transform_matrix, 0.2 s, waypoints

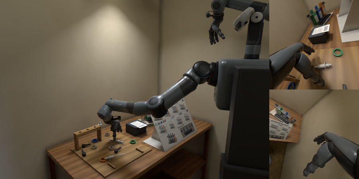R 387 117 691, -7 -39 -92, 89 39 -23, 96, tips 17 -13 122, 29 106 123, 6 107 125, -18 107 121. L 110 725 72, 2 -13 -99, -100 -10 0, 96, tips 17 12 122, 29 -104 124, 6 -107 124, -13 -40 67. Base. Camera -967 267 653, 93 29 -23, 29 -96 -1
right matrix: -0.449 0.891 -0.066 0.387 0.833 0.390 -0.393 0.117 -0.324 -0.231 -0.917 0.691; gripper: 0.096; thumb: 0.017 -0.013 0.122; index: 0.029 0.106 0.123; middle: 0.006 0.107 0.125; ring: -0.018 0.107 0.121
left matrix: 0.095 -0.995 0.016 0.110 -0.986 -0.096 -0.134 0.725 0.135 -0.003 -0.991 0.072; gripper: 0.096; thumb: 0.017 0.012 0.122; index: 0.029 -0.104 0.124; middle: 0.006 -0.107 0.124; ring: -0.013 -0.040 0.067
base: 0.000 0.000 0.000

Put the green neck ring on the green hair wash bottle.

right index: 0.029 0.106 0.124
left matrix: 0.095 -0.995 0.016 0.110 -0.986 -0.096 -0.135 0.725 0.135 -0.003 -0.991 0.072; thumb: 0.017 0.013 0.122; index: 0.029 -0.106 0.123; ring: -0.013 -0.040 0.066
